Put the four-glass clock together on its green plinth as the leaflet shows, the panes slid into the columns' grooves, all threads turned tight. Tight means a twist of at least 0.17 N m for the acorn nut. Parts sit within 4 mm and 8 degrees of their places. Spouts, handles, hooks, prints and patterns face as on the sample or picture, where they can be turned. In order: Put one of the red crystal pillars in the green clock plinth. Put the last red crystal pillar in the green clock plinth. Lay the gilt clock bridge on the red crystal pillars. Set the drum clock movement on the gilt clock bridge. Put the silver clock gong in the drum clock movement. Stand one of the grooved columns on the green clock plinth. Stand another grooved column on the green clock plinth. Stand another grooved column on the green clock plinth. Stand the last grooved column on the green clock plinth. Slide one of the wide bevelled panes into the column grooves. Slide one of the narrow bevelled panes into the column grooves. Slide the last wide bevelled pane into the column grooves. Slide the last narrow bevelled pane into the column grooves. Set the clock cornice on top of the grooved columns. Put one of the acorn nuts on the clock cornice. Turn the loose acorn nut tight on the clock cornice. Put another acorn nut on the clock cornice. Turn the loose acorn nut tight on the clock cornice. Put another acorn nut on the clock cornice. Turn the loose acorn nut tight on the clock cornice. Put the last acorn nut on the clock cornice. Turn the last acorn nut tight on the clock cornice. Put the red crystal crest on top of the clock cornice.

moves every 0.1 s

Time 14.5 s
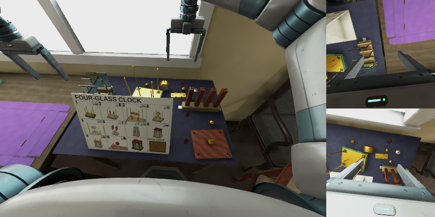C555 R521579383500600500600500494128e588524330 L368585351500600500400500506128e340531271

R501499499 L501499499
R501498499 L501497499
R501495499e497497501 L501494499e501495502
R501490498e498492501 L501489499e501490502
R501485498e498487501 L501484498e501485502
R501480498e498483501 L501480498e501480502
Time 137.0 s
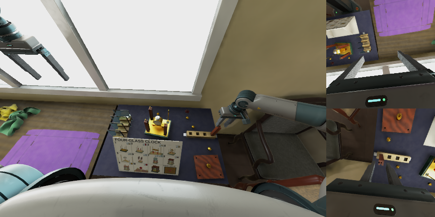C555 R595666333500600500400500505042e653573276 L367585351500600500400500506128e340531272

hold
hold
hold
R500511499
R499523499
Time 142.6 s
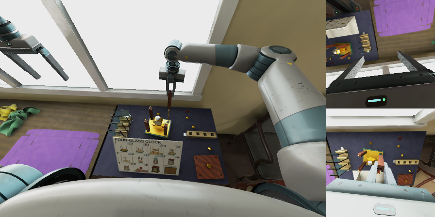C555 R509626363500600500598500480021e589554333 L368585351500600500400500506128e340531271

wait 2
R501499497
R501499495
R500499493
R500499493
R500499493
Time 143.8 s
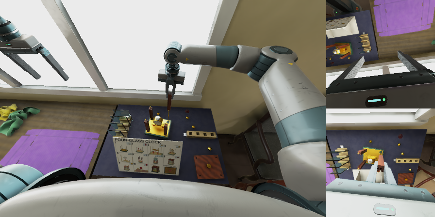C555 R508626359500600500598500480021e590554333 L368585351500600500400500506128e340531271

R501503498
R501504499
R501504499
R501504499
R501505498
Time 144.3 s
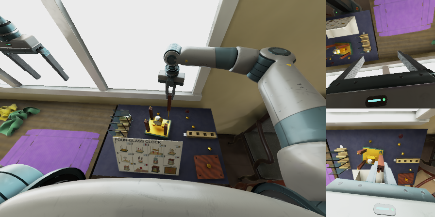C555 R508628359500600500598500480021e589555333 L368585351500600500400500506128e340531271

R501505498
hold
hold
hold
R501511499
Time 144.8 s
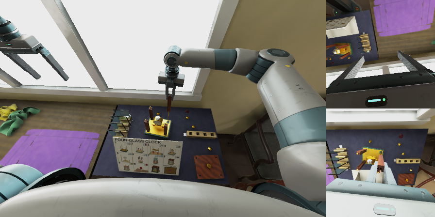C555 R508629359500600500598500480021e590556333 L368585351500600500400500506128e340531271

R501524499
R501535499
R501539499
R501541499
R501542498
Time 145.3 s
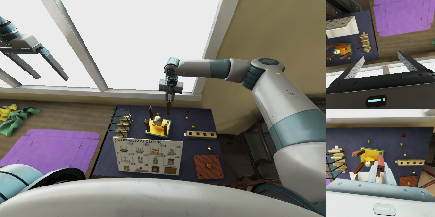C555 R508644359500600500598500480021e589565332 L368585351500600500400500506128e340531271

R501542499
R501542498
R501541499
R501541499
R501537499
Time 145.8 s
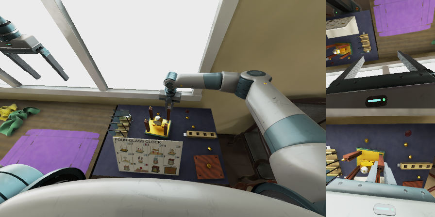C555 R508663359500600500598500480021e587576330 L368585351500600500400500506128e340531271

R501531499
R501523499
R501515499
R501507499
R501502499
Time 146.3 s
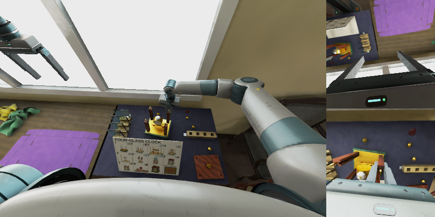C555 R508673359500600500598500480021e585582329 L368585351500600500400500506128e340531271

hold
hold
R501500499500500500529 L507509497500506500460
R501498499 L514520495500512500460
R501488499 L522533492500520500460
R501474499 L527541490500525500460
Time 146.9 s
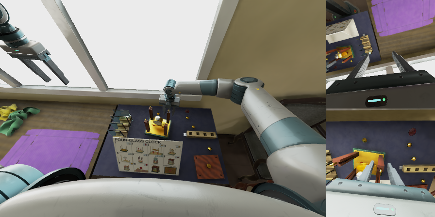C555 R508673359500600500598500480050e585582329 L372591350500600500402500518088e340533271

R501462498 L531546488500529500460
R503458496 L533549487500530500460e501508507
R509462490500499500500 L533550487500531499476e503505510
R515470481500498500500 L533551488500531499500e504506513
R525481470500497500500 L533551488500531499500e504514515
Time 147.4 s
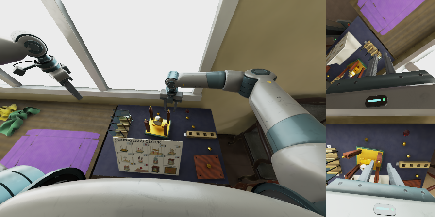C555 R511657356500600500598500481050e591573330 L385614345500600499420500561024e340537274

R532492461500497500500 L533550488501530499500
R538505455499497500500 L533550488501530499500
R539514453499497500500 L533550488501530500500
R539520452499496500500 L533550488500531500500
R538522452499496500500 L533551488500531500500
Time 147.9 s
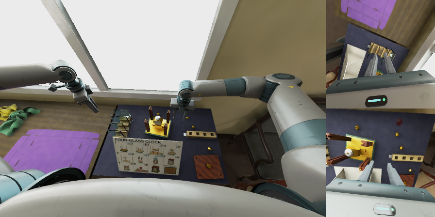C555 R526659338500600501599500486050e608574322 L399637341499600500457500590024e343543283

R538523452499496500500 L532551488500531499500
R539523452500496500500e535510473 L531549488500530499500e516522528
R539522452500496500500 L528544490500526499500
R539522452500496500500 L523538491501521499500
R538522452499496500500 L514528494501513500500
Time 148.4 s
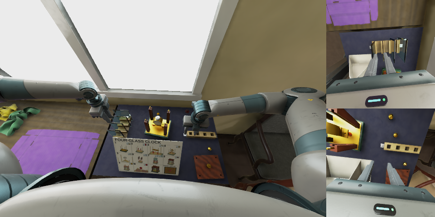C555 R543669317499600501600501492050e625579309 L412659337500600499499501600024e350551295

R539522452499496499500 L507520496
R539522453500497499500 L503511498
R539523453500497500500
R538523452500496500500 L500500499
R538522452500496500500
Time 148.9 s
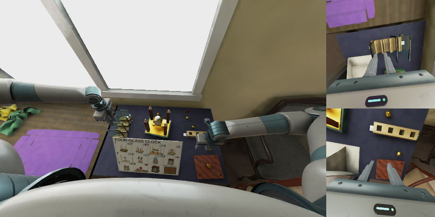C555 R560680297500600500600500498050e640584291 L414664336500600500505500600024e351554298

R537521453500496500500
R536522456500497500500
R530523463499497500500e518499467
R522523473
R512521485
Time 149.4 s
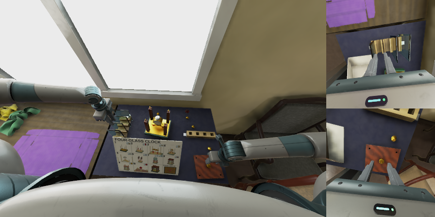C555 R575690280499600500600501503050e650585274 L414664337500600500504500600024e351554298

R505518493500499499500
R502512497
hold
hold
hold
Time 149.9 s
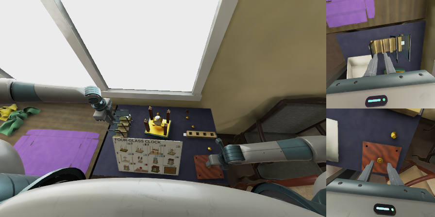C555 R576695278500600500600500504050e650587273 L414664336500600500504500600024e351554298

hold
hold
L500499499
hold
L500498498
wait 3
L500501511
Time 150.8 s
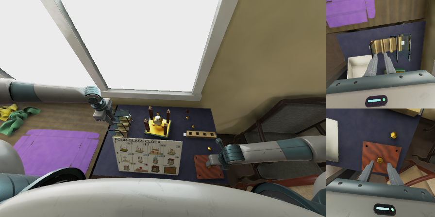C555 R576695278500600500600500504050e650587273 L414664336500600500504500600024e351554298

L501504524
L502507538e517500523
L502511543e522503527
L501516536e520507523
L501522524e516510518
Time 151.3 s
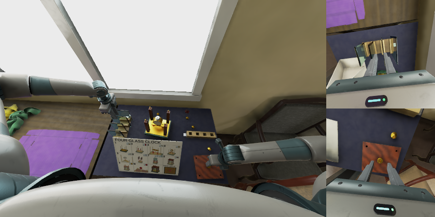C555 R576696278500600500600500504050e650587273 L414670352500600499504501600024e357556306

L500527511
L500528504
L500523500
L500518499
hold
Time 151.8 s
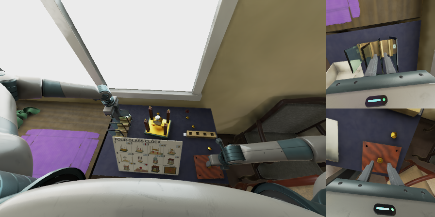C555 R576695278500600500600500504050e650587273 L414679354500600500504500600024e362561310

hold
L500500499
hold
hold
L500499500500500500476
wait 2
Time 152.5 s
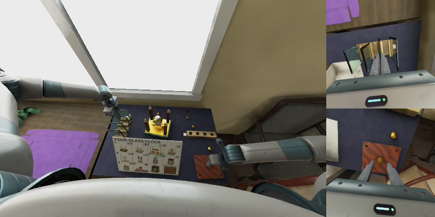C555 R576695278500600500600500504050e650587273 L414680354500600500504500600005e362561311

hold
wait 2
L500493499
L500485499
L500473499
R500499499 L502465498
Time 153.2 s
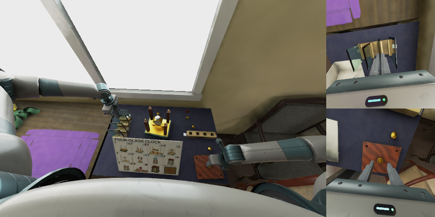C555 R576695277500600500600500504050e650587272 L414674354500600500504500600005e361559309

L509461497e497481498
L517462496500501500500e502482503
L528461496500502500500e507480509
L537459495500503499500e511482513
L542455495e516479516
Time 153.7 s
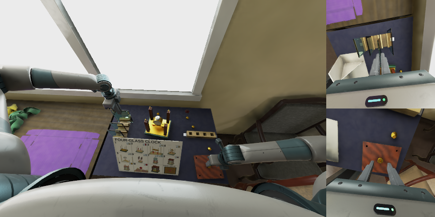C555 R576695278500600500600500504050e650587273 L425658353500600500507500600005e361552311

L543453495500503500500
L543453495
L543453496500503500500
L543453495
L543454495500503499500
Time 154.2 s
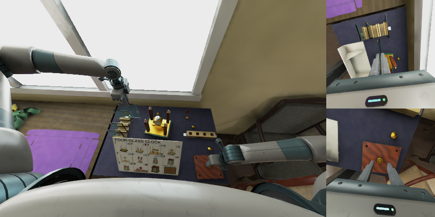C555 R576695278500600500600500504050e650587273 L444637351500600500510500599005e370542318

L544458494500503500500e528477519
L545463492500503500500e532477520
L548465489500503500500e535476520
L549467486500503499500e538478519
L549471483500503499500
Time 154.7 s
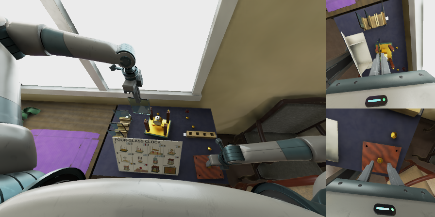C555 R576695277500600500600500504050e650587273 L465621348500600500515500599005e384531327

L548477480500503500500
L545489475500503500500
L542501473500503500500
L531512477500503499500
L521518482e524511511
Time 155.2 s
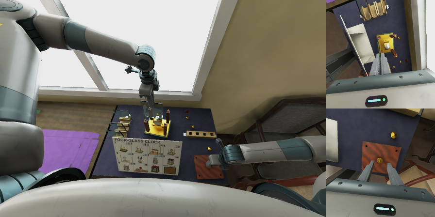C555 R576695278500600500600500504050e649587273 L483620338500600500520500598005e401528335

L509519490e514512507
L502515495e507509504
L499508498
hold
L499499499
hold
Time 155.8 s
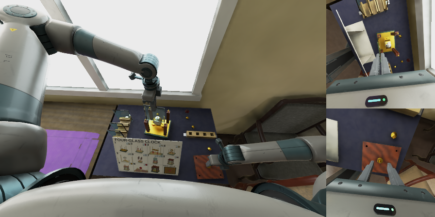C555 R576695278500600500600500504050e650587273 L485626336500600500520500598005e404531337

hold
hold
hold
L498498498
hold
L498498499
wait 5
L499500498
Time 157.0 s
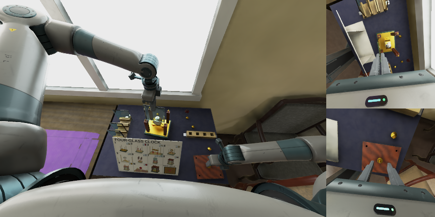C555 R576695278500600500600500504050e650587273 L485626337500600500520500598005e404531337

L499502498
L499504498
L499504499
L499505499
L499505499
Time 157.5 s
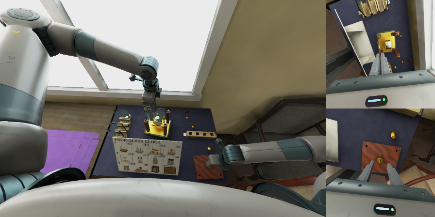C555 R576695278500600500600500504050e650587273 L485628336500600500520500598005e404533337

L499505499
L499505499
L499505499
L499505498
L499505498
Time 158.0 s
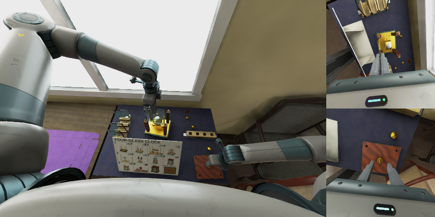C555 R576695278500600500600500504050e650587273 L485631336500600500520500598005e404535337

L499505499
L499505499
L499505499
L499505498
L499505498
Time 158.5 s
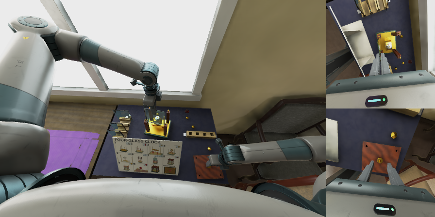C555 R576695278500600500600500504050e650587273 L485634336500600500520500598005e405537338

L499503499
L499501499
hold
hold
hold
L499510499
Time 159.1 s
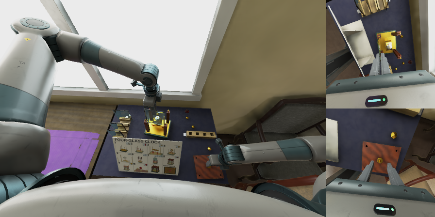C555 R576695278500600500600500504050e650587273 L485636336500600500520500598005e405538338

L499523499
L499535498e508522504
L499540499
L499542499
L499542498
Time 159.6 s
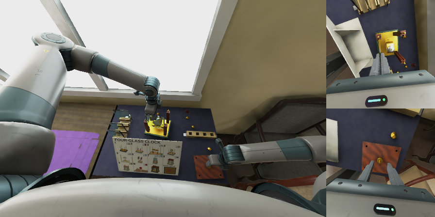C555 R576695278500600500600500504050e650587273 L485653336500600499520501598005e407548339

L499542498
L499541498
L499537498
L499531498
L499523499
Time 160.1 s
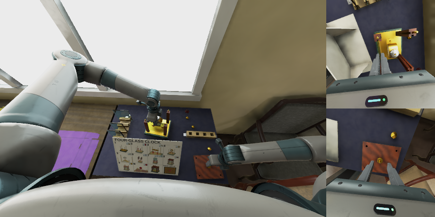C555 R576695277500600500600500504050e650587273 L485670336500600499520500598005e410561339

L499515499
L499507499e505502501
Le504499501
hold
hold
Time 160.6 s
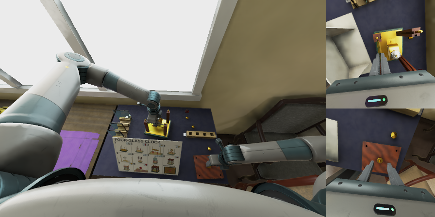C555 R576695278500600500600500504050e650587273 L485673336500600500520500598005e411564340

L499500499500501500519
hold
hold
hold
L499492499
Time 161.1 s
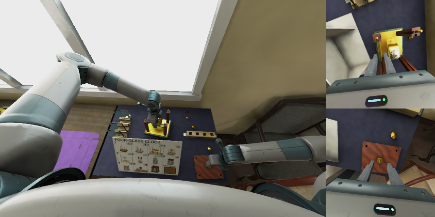C555 R576695278500600500600500504050e650587273 L485673336500600500521500598024e411564340

L499480499
L497469499
L493465500500499500500
L484466502
L472470505500498500500
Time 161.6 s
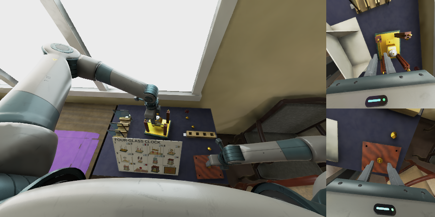C555 R576695278500600500600500504050e649587273 L481660337500600500520500598024e407556339

L459477508500497500500
L448485511500497500500e451485481
L440493513500496500500e448488476
L437497513500496500500e448490473
L436500513500496500500e449495470
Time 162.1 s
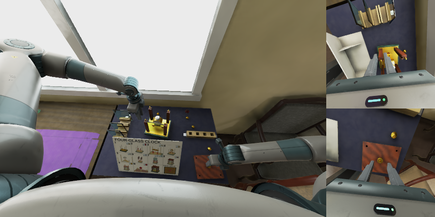C555 R576695278500600500600500504050e650587273 L458655342500600500514500599024e386549330

L436499513500496500500e451494468
L436500513500496500500
L436499514500496500500
L436501514500496501500
L438503513500496501500
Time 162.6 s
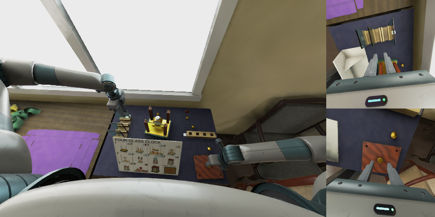C555 R576696278500600500600500504050e650587273 L429656349501600500508500600024e365548314

L446508511
Re500501501 L458516509500498501500e481516479
L473520505501498500500
L486520502
L495514500
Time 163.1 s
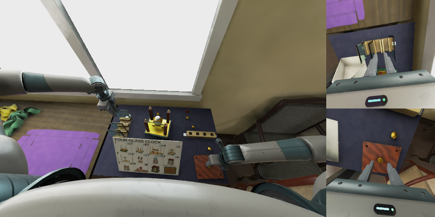C555 R576695278500600500600500504050e650587273 L415663352501600500505500600024e357553305

L499508500
L501502499500500501500
hold
hold
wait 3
L501499499
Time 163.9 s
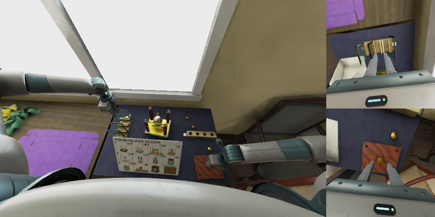C555 R576695278500600500600500504050e650587273 L415664352500600500505500600024e357554306

hold
hold
hold
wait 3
L499503490
L498508480
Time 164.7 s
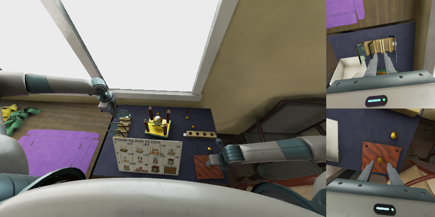C555 R576695278500600500600500504050e650587273 L415665350500600500505500600024e357554306

L497512471
L497514468
L497518475
L498522484
L500524493e506511506
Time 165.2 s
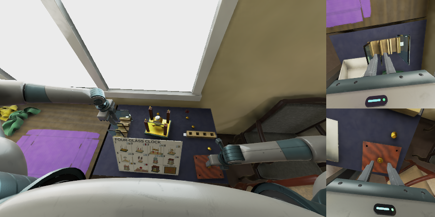C555 R576695278500600500600500504050e650587273 L414673341500600500505500600024e354558302

L500524497e507509508
L501520499
L500515499
L500508499
hold
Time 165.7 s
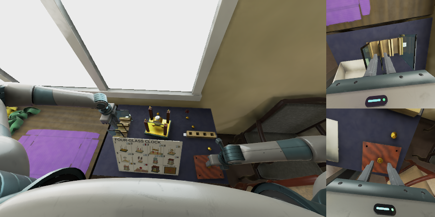C555 R576695278500600500600500504050e650587273 L414681340500600500505500600024e356562304

hold
hold
L500499499500500500476
hold
hold
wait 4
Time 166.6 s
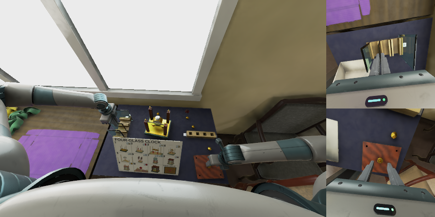C555 R576695278500600500600500504050e650587273 L414681340500600500505500600005e356562304

hold
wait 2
L500493499
L500485499
L501473499
L502465499500499500500
